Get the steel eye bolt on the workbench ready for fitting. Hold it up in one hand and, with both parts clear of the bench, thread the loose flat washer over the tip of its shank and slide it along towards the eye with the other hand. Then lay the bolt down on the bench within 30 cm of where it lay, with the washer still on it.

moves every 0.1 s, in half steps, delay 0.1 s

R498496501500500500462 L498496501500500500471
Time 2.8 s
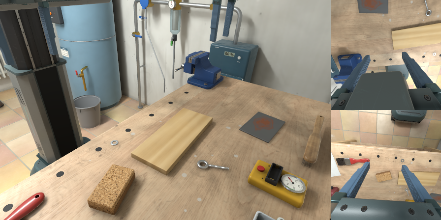C532 R433540360500600500560500580080e416477379 L545540416500600500440500420080e525477432

R506496505 L496496488499498498500
R517496510 L491496464499494498500
R531496515 L486496438499488496500
R543498518 L483496416499484496500
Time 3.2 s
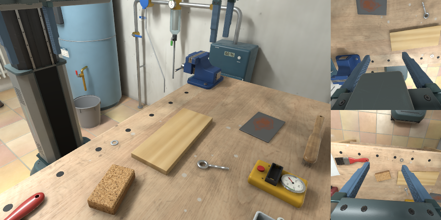C532 R435540361500600500560500580076e417477380 L544540411501600499442500419079e524477430

R551498522500498500500 L479496404498482494500
R552496524 L478496399498480494500
R552496524 L479496401498480494500
R552496524 L478496399496480495500
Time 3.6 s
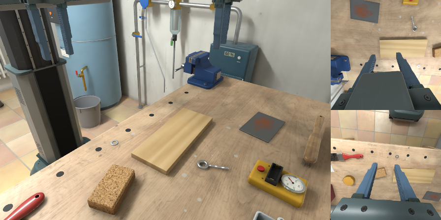C532 R446540365500600500560500580042e426477383 L540540391506600499454502411051e519477413

R551496522 L479496401496482495500
R552496524 L479494401496482495500
R552496524499498498500 L478494399498480494500
R551496522 L479494401496480495500
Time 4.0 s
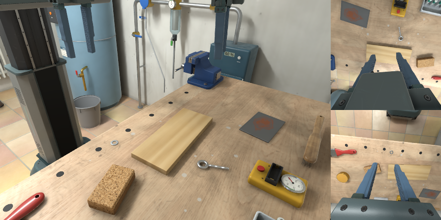C532 R457540370500600500560500580042e436477386 L536539370509600498466501406051e514477394

R545498521 L480496413496484495500
R536498518 L486496431496488495500
R521496512 L491494457498492497500
L494494482
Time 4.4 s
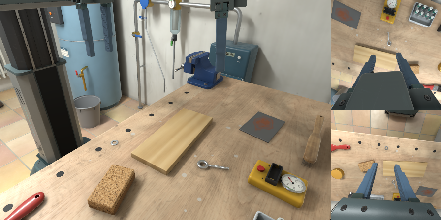C532 R466540373500600499559500581042e445477389 L532539353513599497477500403051e510477377

R500496503
L498496504
hold
hold
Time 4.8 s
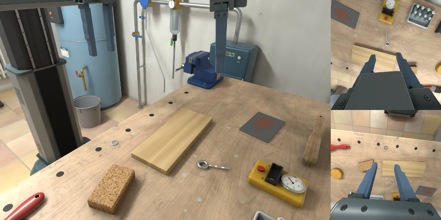C532 R467540373500600500559500581042e445477389 L532539352513599497478500403051e509477374

hold
R500502503 L498500501
R500510503e503514498 L498510501e502514499
R500520503e503524498 L498520501e502524499
R498530501e503532498 L500528503e502532499
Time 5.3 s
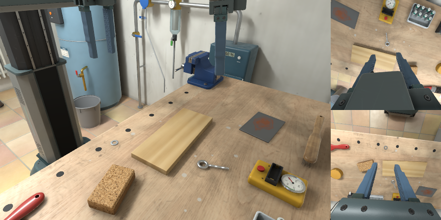C532 R467541374500600500559500581042e446478389 L532541352513599497478500403051e509478374

R498538501e502540496 L500538503e502540499
R498546501e502546496 L500546503e503546498
R498554501e503546498 L498552501e504546499
R500554503e503546498 L498554501e504546499
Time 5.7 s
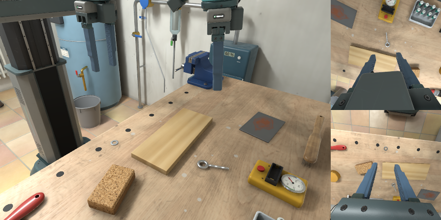C532 R467550373500600500559500581042e446486389 L532550352513599497478500403051e509486374

R500556503e503546498 L500554503e503546498
R500558503e503546498 L500556503e502546499
R498556501e503546498 L500554503e502546499
R498556501e503546498 L498554501e502546499
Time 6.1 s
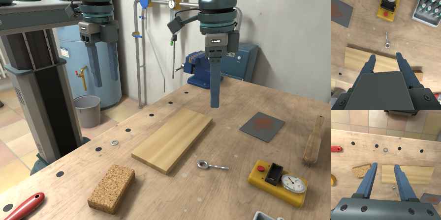C532 R467560373500600500559500581042e446496389 L532560352512599497478500403051e510496374

R498556501e503546498 L498554501e502546499
R498556501e503546498 L498554501e502546499
R498554501e503546498 L498554501e502546499
R500554503e503546498 L497554502e502546499
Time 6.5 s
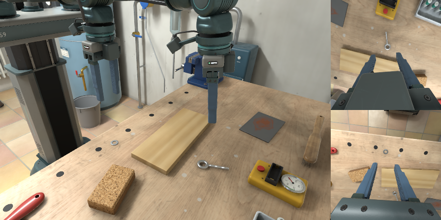C532 R467570373500600500559500581042e446506389 L532570352512599497478500403051e510506374

R500554503e503546498 L498554504e502546499
R500556503e503546498 L500556503e502546499
R498556501e502546499 L501554502e503546498
R498554501e503546498 L498554501e502546499
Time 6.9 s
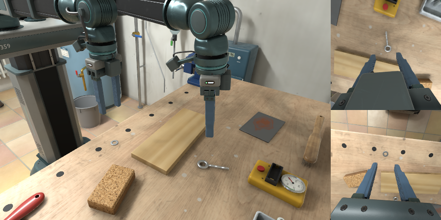C532 R467580373500600500559500581042e446516389 L532580352512599497478500403051e510516375

R498556501e502546499 L498554501e502546499
R498556501e502546499 L498554501e502546499
R498556501e503546498 L498554501e502546499
R500556503e502546499 L498554501e502546499
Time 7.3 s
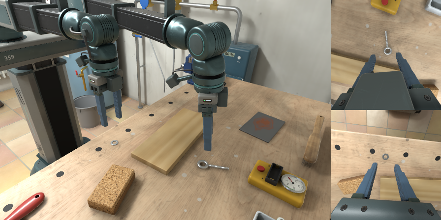C532 R467590373500600500559500581042e446526389 L532590352512599497478500403051e510526374

R500556503e502546499 L500554503e502546499
R500554503e503546498 L500552503e502546499
R498550501e503546498 L500548503e500546500
R498540501e502544499 L498540501e497544500
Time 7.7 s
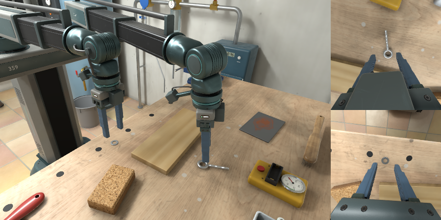C532 R467600374500600500559500581042e446536389 L532600352512599497478500403051e510536374

R498528501e503532498 L498528501e499532498
R498512501e503516498 L498512501e502516499
hold
hold
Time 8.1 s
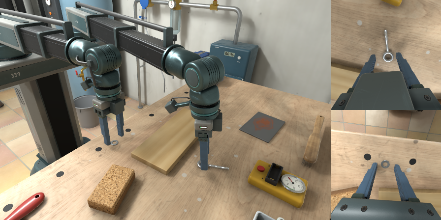C532 R467606373500600500559500581042e446543389 L532606352513599497478500403051e509543375

R498496501 L496494495500498500500
L494496492499496498500
R497498500 L495496494
hold
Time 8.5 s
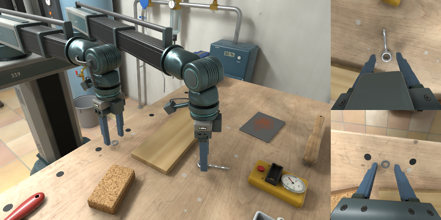C532 R467606373500600500559500581042e446543389 L531605350513599497479500402051e509543374

R498496501
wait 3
L498496501
R500498503 L498498501
R500500503 L498500501
R498502501 L498502501
R498504501 L498502501
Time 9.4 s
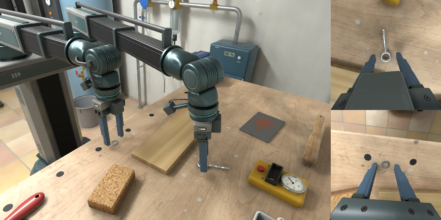C532 R466606373500600500559500581042e445543389 L531606350513599497479500402051e508543373

R498504501 L498504501
R498506501 L500504503
R498506501 L500504503
R498504501 L500504503
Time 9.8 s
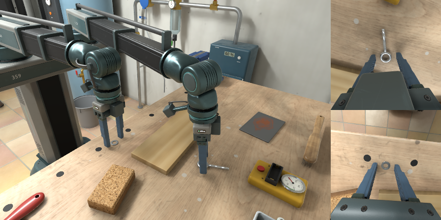C532 R466608373500600500559500581042e445545389 L531608350513599497479500402051e508545373

R500502503 L498502501
R501502502 L498500501
hold
R498496501 L500496500
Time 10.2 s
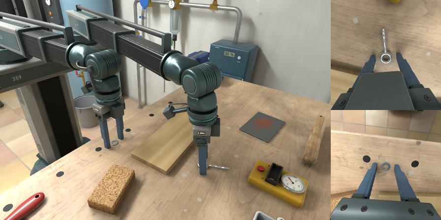C532 R466609373500600500559500581042e445546388 L531609350514599497479500402051e508546373

hold
hold
hold
hold
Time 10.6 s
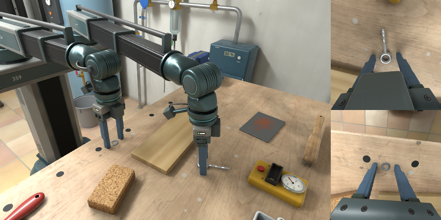C532 R466609373500600500559500581042e445546388 L531609350513599497479500402051e508546373

R498496501500500500460 L500496503500500500460
R498496501500500500460 L500496503500500500460
R498496501500500500460 L500496503500500500460
R500496503500500500465
L498496501500500500460
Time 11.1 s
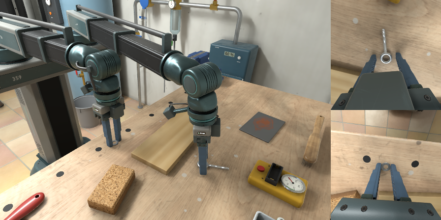C532 R466609373500600500559500581023e445546388 L531609350513599497479500402041e508546373

L498496501500500500466
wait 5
L498494501
R498488501e501492502 L498488501e500492500
R498474501e501478502 L498472501e500478500
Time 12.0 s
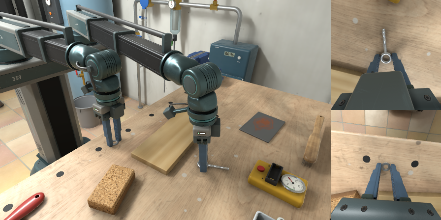C532 R466609373500600500559500581022e445546388 L531609350513599497479500402030e508546373

R498456501e501462502 L498456501e500462500
R498442501e501454502 L500442503e498454501
R498436501e501452502 L500434503e497452502
R498436501e501454502 L500434503e496454501
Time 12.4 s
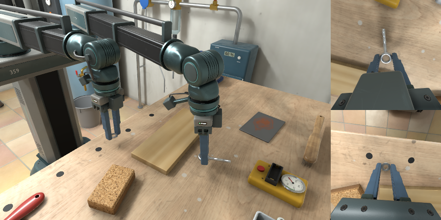C532 R466601373500600500559500581022e445540388 L531601350514599497479500402030e508540373

R500438503e501454502 L498436501e498454501
R500440503e503454500 L498438501e500454500
R501446502e503454500 L498446501e503454498
R498460501e502464499 L498460501e504464499
